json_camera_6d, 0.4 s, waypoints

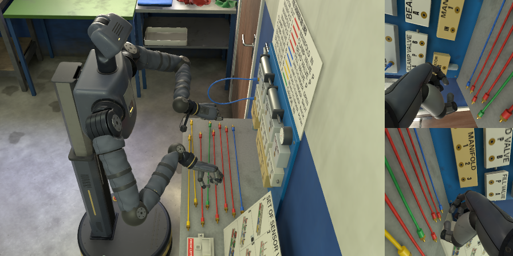R 88 250 1625, 28 95 13, 95 -29 10, 10, tips 17 29 107, 18 65 108, 6 44 74, -10 41 66, -22 40 59. L 99 -43 1848, 27 18 95, -95 -8 29, 10, tips 18 -29 107, 17 -65 107, 7 -43 74, -10 -40 66, -21 -39 59. Base. Camera 2197, 1 -73 -68
{"right": {"position": [0.088, 0.250, 1.625], "rotation": [-0.136, -0.091, 0.987, 0.950, -0.294, 0.103], "gripper": 0.010, "thumb": [0.017, 0.029, 0.107], "index": [0.018, 0.065, 0.108], "middle": [0.006, 0.044, 0.074], "ring": [-0.010, 0.041, 0.066], "little": [-0.022, 0.040, 0.059]}, "left": {"position": [0.099, -0.043, 1.848], "rotation": [-0.125, 0.980, -0.155, -0.955, -0.077, 0.287], "gripper": 0.010, "thumb": [0.018, -0.029, 0.107], "index": [0.017, -0.065, 0.107], "middle": [0.007, -0.043, 0.074], "ring": [-0.010, -0.040, 0.066], "little": [-0.021, -0.039, 0.059]}, "base": [0.000, 0.000, 0.000]}

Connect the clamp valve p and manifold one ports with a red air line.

{"right": {"position": [0.041, 0.366, 1.574], "rotation": [-0.022, -0.022, 1.000, 1.000, 0.000, 0.022], "gripper": 0.010, "thumb": [0.017, 0.029, 0.107], "index": [0.018, 0.066, 0.108], "middle": [0.006, 0.044, 0.074], "ring": [-0.010, 0.041, 0.066], "little": [-0.021, 0.040, 0.059]}, "left": {"position": [0.042, 0.017, 1.944], "rotation": [-0.010, 0.996, -0.086, -1.000, -0.010, -0.010], "gripper": 0.010, "thumb": [0.017, -0.029, 0.107], "index": [0.017, -0.065, 0.107], "middle": [0.007, -0.043, 0.074], "ring": [-0.010, -0.040, 0.066], "little": [-0.021, -0.039, 0.059]}, "base": [0.000, 0.000, 0.000]}
